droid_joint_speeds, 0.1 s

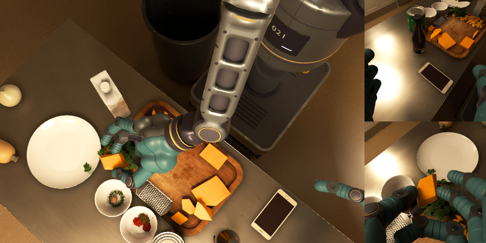R joints -33 58 -21 106 85 -39 64, 811 -127 141, 57 -44 -69, -69 -71 -12, 39, tips 0 -31 233, 37 57 235, 0 36 235, -37 -35 156. L joints 44 30 -5 111 59 55 -58, 612 419 214, 53 -64 -55, -77 -64 1, 202, tips 0 120 232, 37 -117 234, 0 -117 234, -37 -117 234. Torso joints 245. Camera 802 91 1109, -19 -15 -97, -63 77 1

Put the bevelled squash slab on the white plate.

[0.27, 0.01, -0.11, -0.28, 0.22, 0.10, -0.51, 0.88, 0.000, 0.000, 0.000, 0.000, 0.000, 0.000, 0.000, 0.000, 0.000, 0.000, 0.000, 0.000, 0.00, 0.00, 0.00, 0.00, 0.00, 0.01, 0.00, 0.00, 0.000, 0.000, 0.000, 0.000, 0.000, 0.000, 0.000, 0.000, 0.000, 0.000, 0.000, 0.000, -0.002]
